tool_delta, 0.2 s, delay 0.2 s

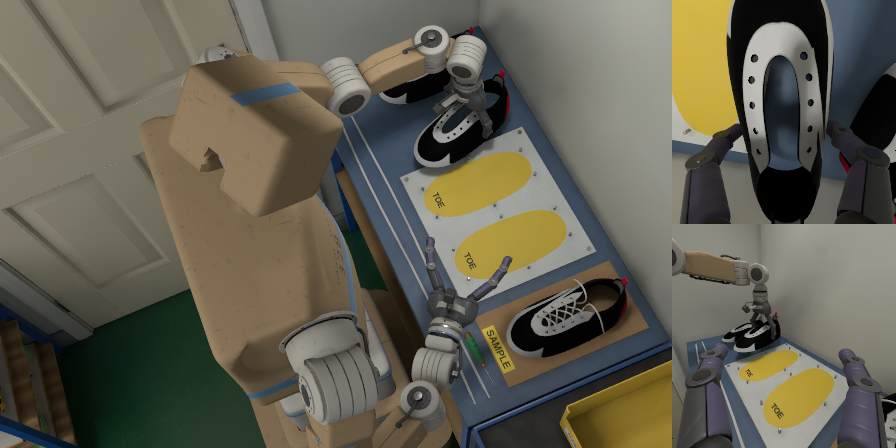R 70 1450 588, 31 6 95, 95 0 -31, 126, tips 0 -74 146, 0 74 147. L 100 1581 967, 4 100 4, -62 -1 78, 94, tips 0 55 147, 0 -55 147. Base. Camera 1660, -11 90 41, 99 12 0

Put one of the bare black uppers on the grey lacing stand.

R500500500t500500500i500500500 L499500500500500500485t500486500i500521500 B500500500
